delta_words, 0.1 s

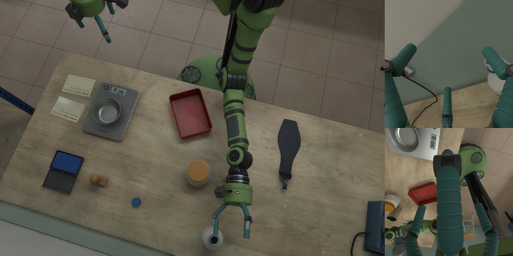R -276 695 530, 0 100 0, -48 0 88, 102. L 120 822 -71, -10 -7 -99, -97 22 9, 102. Camera 1035, 0 96 29, 100 0 0

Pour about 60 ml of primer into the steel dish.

R right 1 tipaway 0 L right 11 down 20 away 10 tipaway 7 cw 14 tipright 2
